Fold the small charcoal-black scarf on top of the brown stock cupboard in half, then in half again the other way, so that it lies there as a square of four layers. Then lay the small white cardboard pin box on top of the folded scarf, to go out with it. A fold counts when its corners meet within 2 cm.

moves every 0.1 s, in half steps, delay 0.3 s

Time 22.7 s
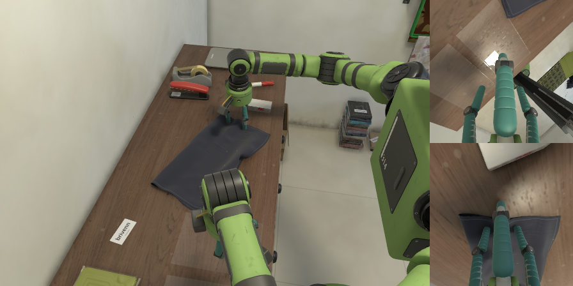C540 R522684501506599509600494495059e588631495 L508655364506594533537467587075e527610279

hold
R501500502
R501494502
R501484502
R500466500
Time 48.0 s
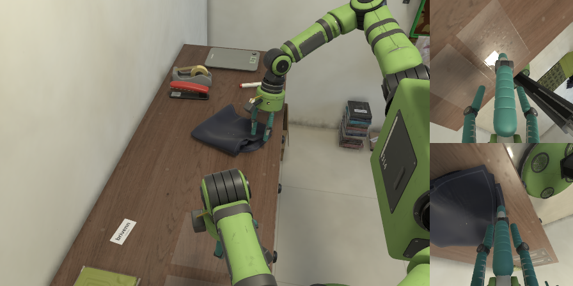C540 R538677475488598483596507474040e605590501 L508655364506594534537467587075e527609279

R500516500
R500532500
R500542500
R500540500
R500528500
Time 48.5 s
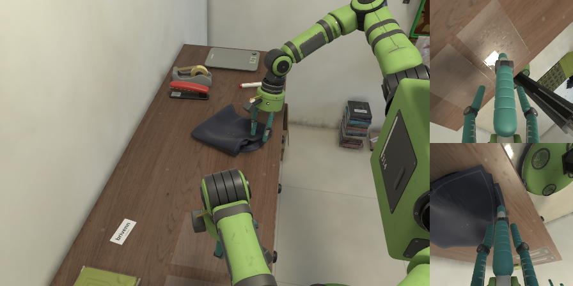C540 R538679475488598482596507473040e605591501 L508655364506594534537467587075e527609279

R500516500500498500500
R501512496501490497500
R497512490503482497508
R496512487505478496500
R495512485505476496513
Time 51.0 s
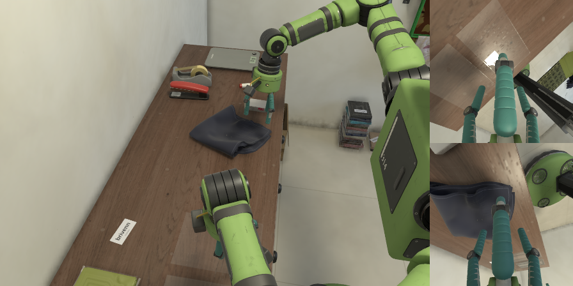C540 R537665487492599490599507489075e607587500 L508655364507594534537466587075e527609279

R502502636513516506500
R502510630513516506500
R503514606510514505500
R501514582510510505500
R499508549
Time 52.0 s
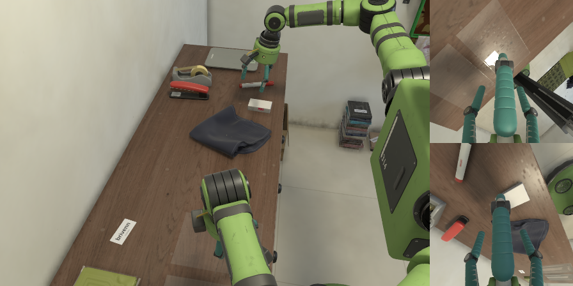C540 R537662526483599505595517473085e612593501 L508655364506594534537467587075e527609279

R500500481498500501492
R500502460494500500475
R501504426489500499500
R502508401487498498475e510498499
R501512380484498497500e510498499
R502516369482498497491e504496499
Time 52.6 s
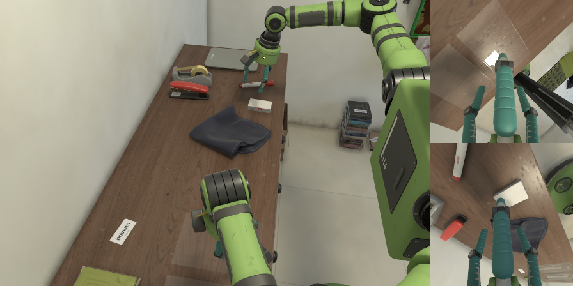C540 R537662521483599502595517473060e613594501 L508655364506594533537467587075e527609279

R502526363482498495500
R502534363480498498497
R504546368482498497500
R502554377482498497500
R502554394485498499500
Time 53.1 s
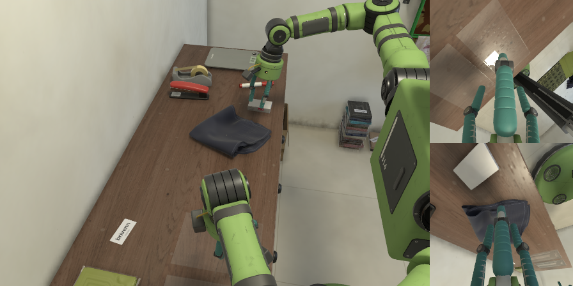C540 R537666496486599492596512473037e614594501 L508655364506594533537467587075e527609279

R499552414487498498500
R499552444
R499554471
R499552490
R500546500
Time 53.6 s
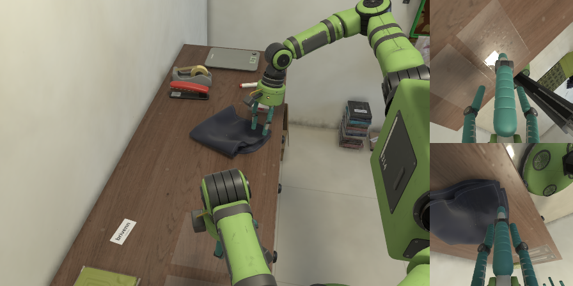C540 R538675477487598483596508473037e609594501 L508655364506594533537467587075e527609279

R501532502
R500520500
R497512497504496499500
R494512494505494496509
R490510489506492494500
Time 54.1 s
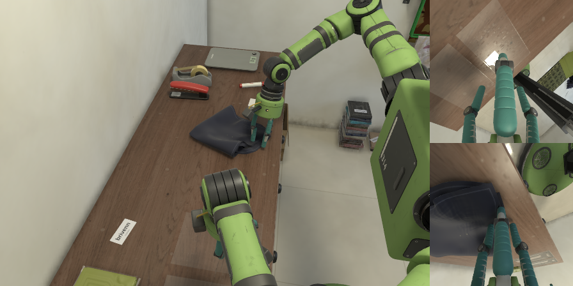C540 R538683474487597482596507473037e603593501 L508655364506594534537467587075e527609279

R489510487506492494513 L496502501500500500500
R491508486506494494500 L498500501
R492508488505494496509
hold
R496504495502498499500
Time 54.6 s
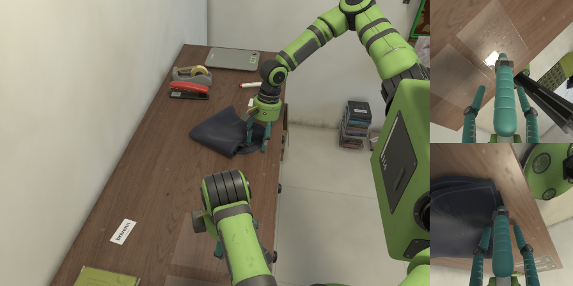C540 R536684472491599486597505478055e596589499 L508655364506594534537467587075e527609279

R497498499
R499490498
R500476500
R500460500
R500446500
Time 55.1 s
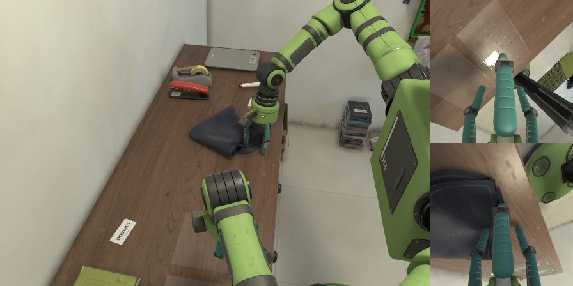C540 R535684471493599488598505479064e593587498 L508655364506594534537467587075e527609279

R502444499
R502458499
hold
hold
hold
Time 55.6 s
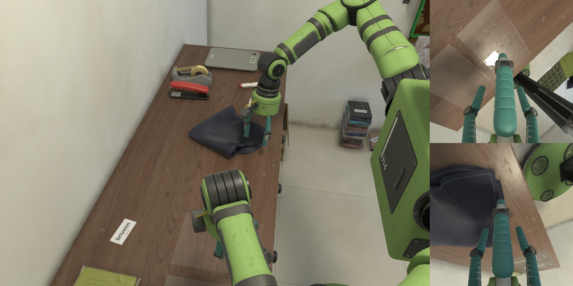C540 R535675471492599487598505479065e598585499 L508655364506594534537467587075e527609279

hold
R500486513
R500472527503502501504
R500450552505502503500
R503436573507504502507
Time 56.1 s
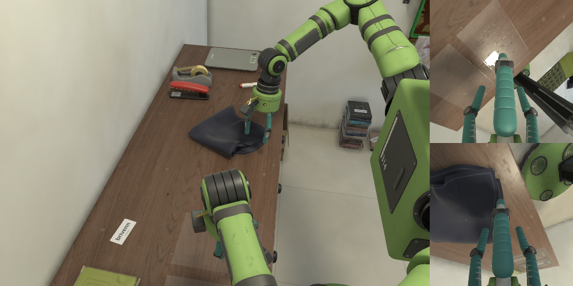C540 R536674471492599487598505479065e599585499 L508655364506594534537467587075e527609279

R503432594508504504500
R503434608509504503504
R505450618510504505500
R505466627512506505504
R506486630512506505500
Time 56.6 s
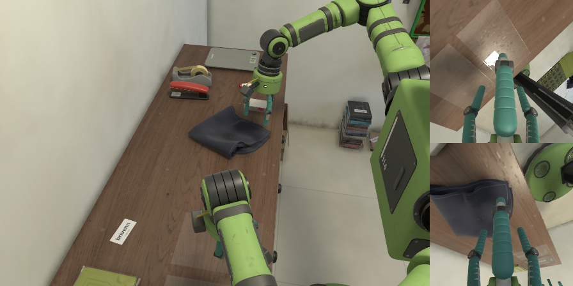C540 R536662486490599492597508477077e608588500 L508655364506594534537466587075e527609279

R507498632512506505503
R506510630512506505500
R506516622513506506500
R504520602512504505500
R504520577509504503500
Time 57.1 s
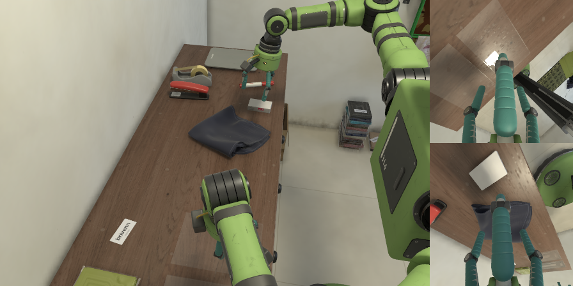C540 R536658511486599499596514475084e613593501 L508655364506594534537466587075e527609279

R500512546
R501506523504502501503
R498502507503500501500
hold
hold
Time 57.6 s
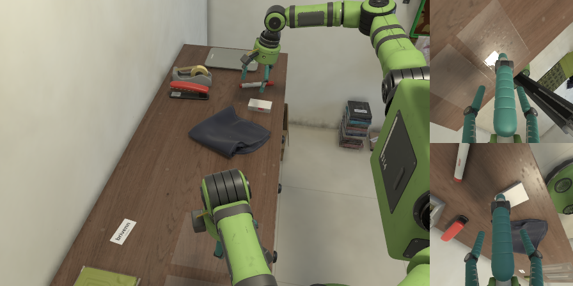C540 R537662526484599504595517473086e612595501 L508655364506594534537467587075e527609279

R500500500
hold
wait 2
R504500486499492498500
R506500473501482496500
R511502456501470491500
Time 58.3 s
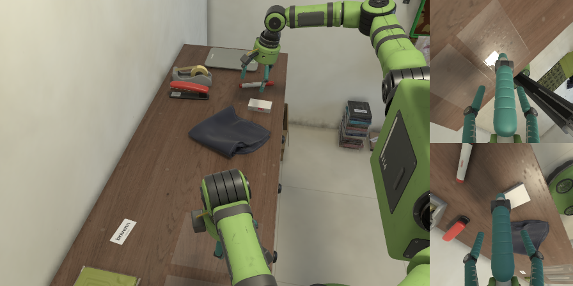C540 R537662526483598505595518473087e612595501 L508655364506594534537467587075e527609279

R514502445503462489500
R516502440503458489500e510498499
R517504436500456487500e506492498
R519504435500456487500
R519506435498454488500
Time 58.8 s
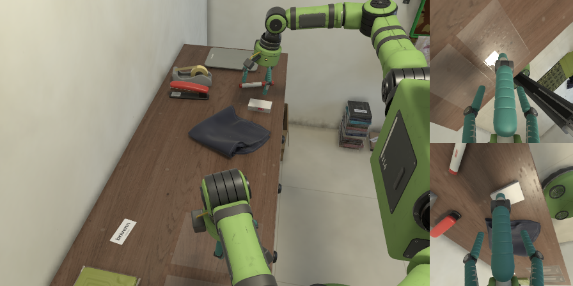C540 R539662519487599504598514489087e614596501 L508655364506594534537467587075e527609279

R519506435499454490500
R518508438497456490500
R518510438497456490500
R518514438496456489500
R517520436496456489500
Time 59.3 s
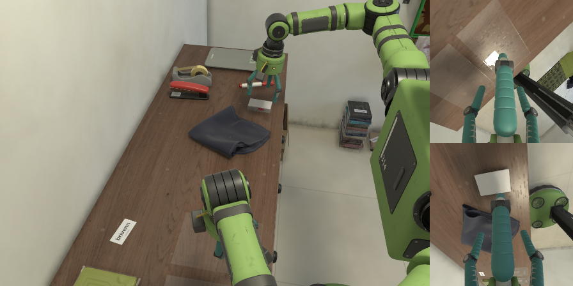C540 R542663506494600501598506520087e615595501 L508655364506594534537467587075e527609279

R517524436494456489500
R517530436495456491500
R515538436493456492500
R514550441494458494500
R513560450494464494500
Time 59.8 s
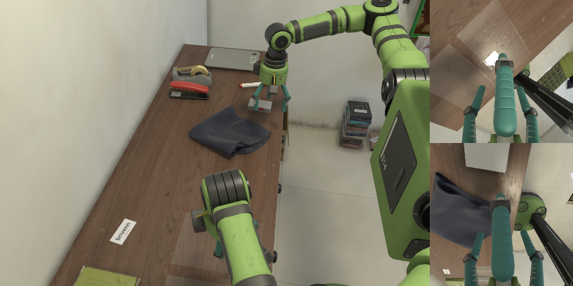C540 R546666494501600498588500548087e613595501 L508655364506594534537467587075e527609279

R508564466496476495500
R505564482
R502560493
R500552500
R500540500
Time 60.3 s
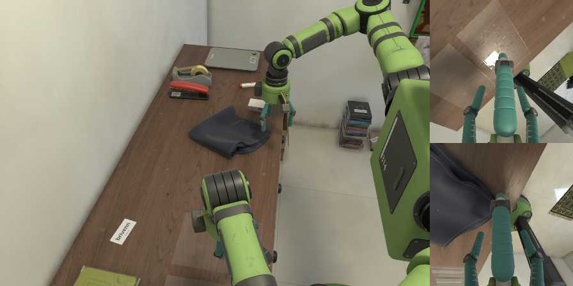C540 R548677484507600496573498569087e606592501 L508655364506594534537467587075e527609279

R498528501
R495514497
R492502494498500501491
R489496491497500499500
R488494489497500497484
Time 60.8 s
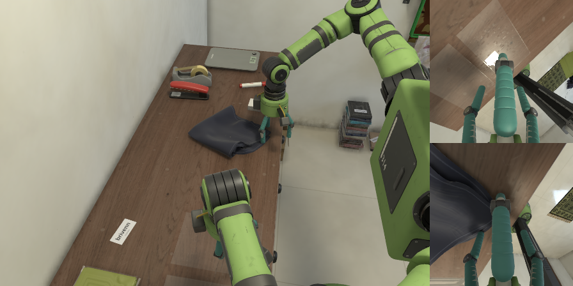C540 R548686483508600496572498569087e602592501 L508655364506594534537467587075e527609279

R488496489
R489498487496500495490
R488498489
R491500490496500495497
hold
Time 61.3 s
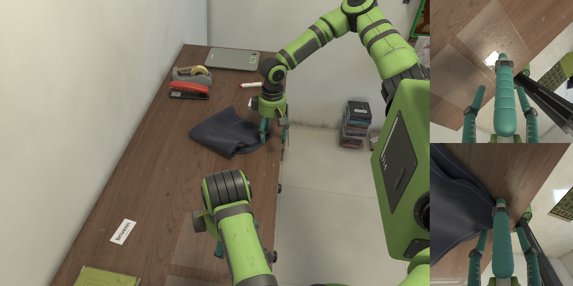C540 R546685482509600495572497569067e598590500 L508655364506594534537467587075e527609279

R494500496
hold
R497502499498500501490
R500502500498500501490
R501502497
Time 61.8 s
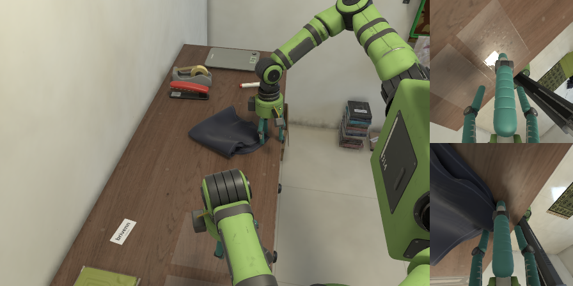C540 R545685480511599494573496569059e595589499 L508655364506594534537467587075e527609279

hold
hold
hold
R501500497508498498500
R501498496517498494500
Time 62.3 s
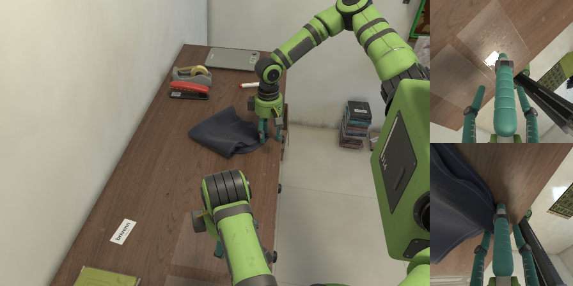C540 R545684481510599493573497569049e595589499 L508655364506594534537467587075e527609279

R498496494526496496500
R498496492531496498497
R496498493530496501500
R494498494523494501490
R494500494514494498500
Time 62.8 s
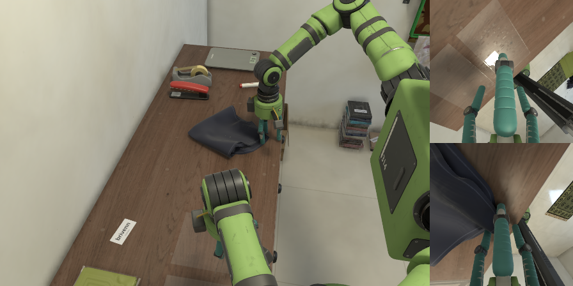C540 R545684480512599503572489569049e590585497 L508655364506594534537467587075e527609279

R492502496505494496497
R493504498494496494500
R496504499487496492500
R496504501487498494500
hold
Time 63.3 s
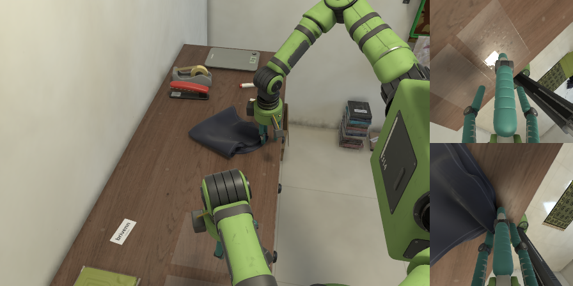C540 R543683478512598515569480570034e584582494 L508655364506594534537467587075e527609279

R498504501496500499500
hold
hold
hold
hold
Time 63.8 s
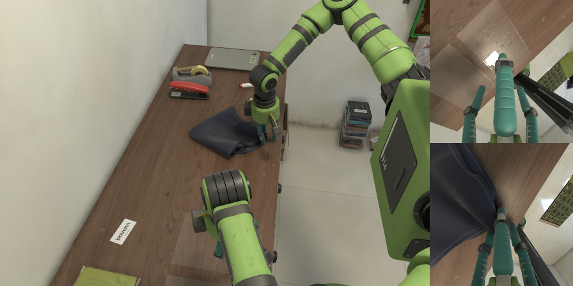C540 R543684478515598510568483572034e584583494 L508655364506594534537467587075e527609279

R503500503504502501500
R506500504509504503507
R508500506512506505500
R510500505511506507512
R511502507509506508500
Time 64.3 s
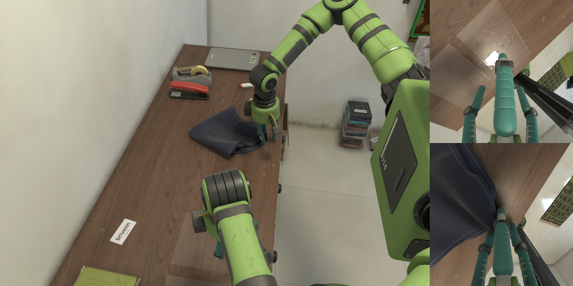C540 R543684478515598510568483571034e584583494 L508655364506594534537467587075e527609279

R508502506506504506506
R506502506504504505500
R503502503
hold
hold
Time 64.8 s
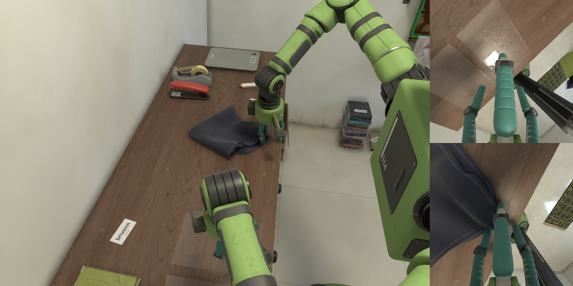C540 R545683479511598516571481568055e586582495 L508655364506594534537467587075e527609279

hold
R497502499504498499500
R495502497508496498490
R492502494509494495490
R490502495509494495490
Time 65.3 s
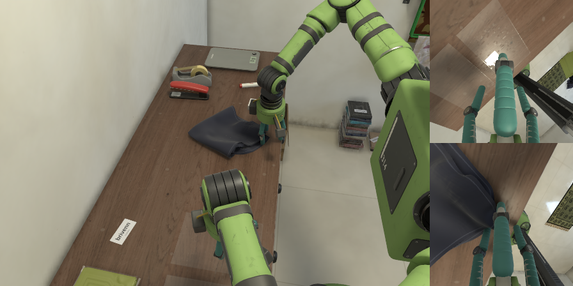C540 R545683480510598516572482567055e587582495 L508655364506594534537467587075e527609279

R492502494506496492495
R492504496499496492490
R494504500486498490500
R494504502476500491500
R496504501477500493500
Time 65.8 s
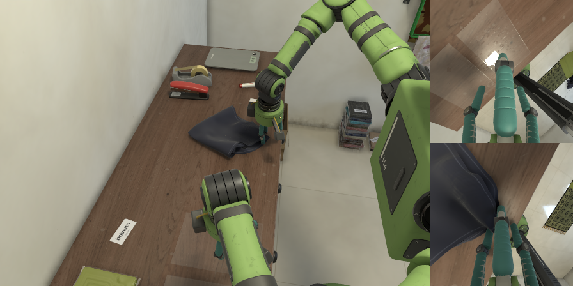C540 R544683479511597521569477568039e582581493 L508655364506594534537467587075e527609279

R498504501
hold
hold
hold
hold
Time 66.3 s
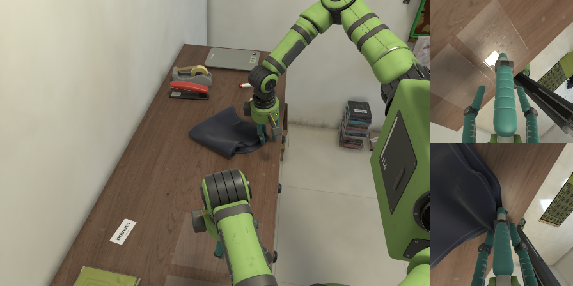C540 R543683478517598510568481571034e583583494 L508655364506594534537467587075e527609279

hold
R503502503501504502500
R506502504503506503506
R508502506506506506500
R511502507509506508512
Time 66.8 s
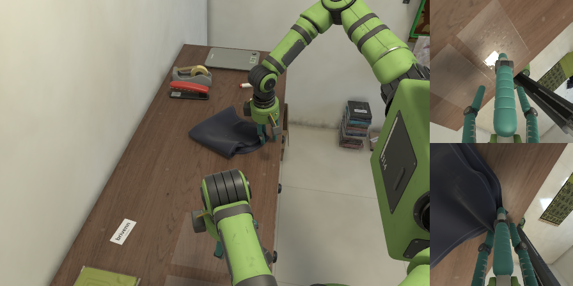C540 R543683478517598510568481571034e583583494 L508655364506594534537467587075e527609279

R513502508509506510500
R513502508510506511511
R511500507
R506496504
R501484504503502501500
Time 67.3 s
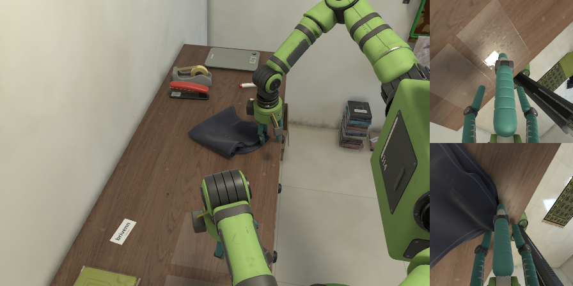C540 R545683479512598514571482568051e587582495 L508655364506594534537467587075e527609279

R500472500
R500458500
R500452500
R500464500
R500480500
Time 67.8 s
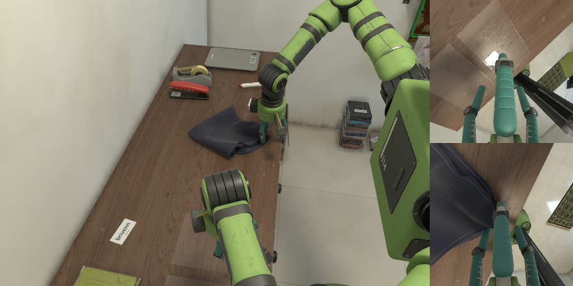C540 R546681480509598516573482566059e590581495 L508655364506594534537467587075e527609279

hold
R500498500
hold
hold
R499500503496508501487
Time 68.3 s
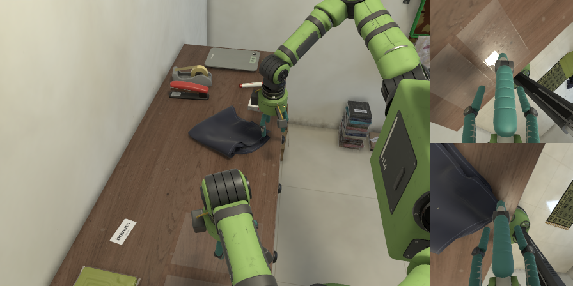C540 R546675480509598516573482566059e592579495 L508655364506594534537467587075e527609279

R497500505491516505470
R495500510484528509500
R495502512480534511482
R494502514478538511500
R496502514478538509495
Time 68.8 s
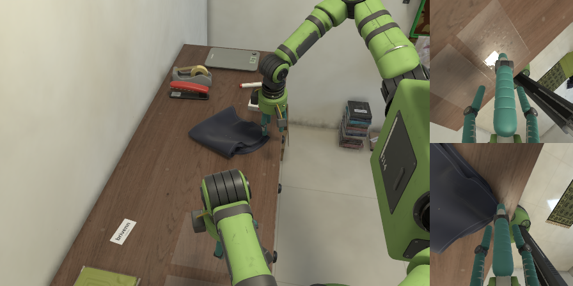C540 R545675480509599513576485563029e595581497 L508655364506594534537467587075e527609279

R494502513477538507500
R494504513477540505500
R494506514477540505497
R494508514476538504500
R495510512478534503500
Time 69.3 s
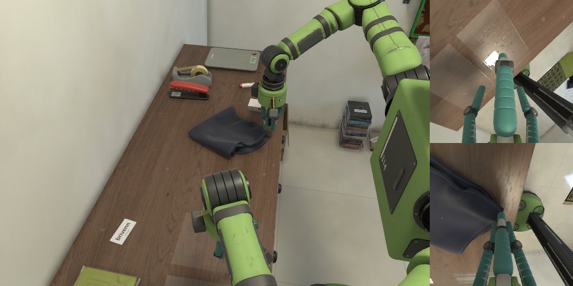C540 R544675483504600496591498542015e604589500 L508655364506594534537467587075e527609279

R494510508482528502500
R492514501488520502500
R489520491
R488522483
R488520481
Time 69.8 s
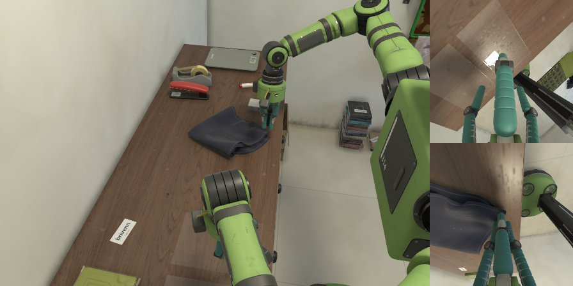C540 R543677485499598481598505519012e609595502 L508655364506594534537467587075e527609279

R488518481499500503500
R491518484497500503500
R491518486
R494518489
R496514493497500503500
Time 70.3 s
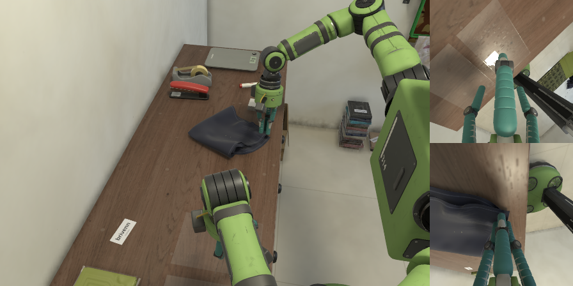C540 R541681482497598479599506516012e604593501 L508655364506594534537467587075e527609279

R497512497497500505500
hold
hold
hold
hold
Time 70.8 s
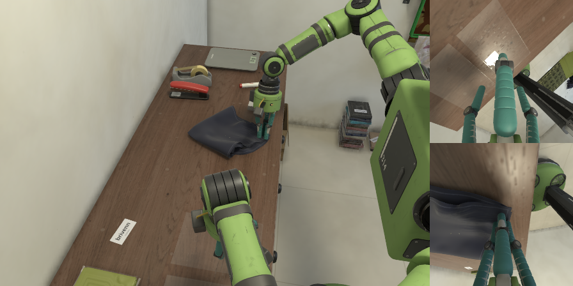C540 R540683481495597477598508515012e603594501 L508655364506594534537467587075e527609279

R498504494505500496500
R496504489511500494512
R494502483515500493500
R493502479516500497521
R493504479515500499500
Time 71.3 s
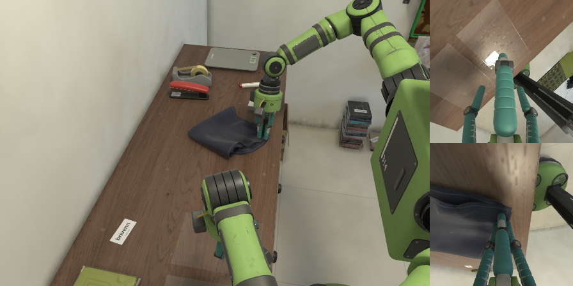C540 R540683481495598479598508515012e602593501 L508655364506594534537467587075e527609279

R496506480513500500518
R495506478509500501500
R495508478506500500518
R493508477504500501500
R494510481504500501516
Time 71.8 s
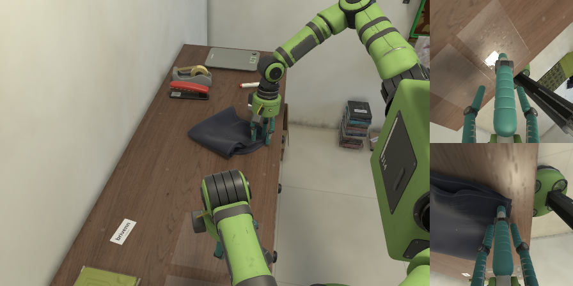C540 R538683476497599489599505516051e595587498 L508655364506594534537467587075e527609279

R495508485
hold
hold
R500502500
R500496500
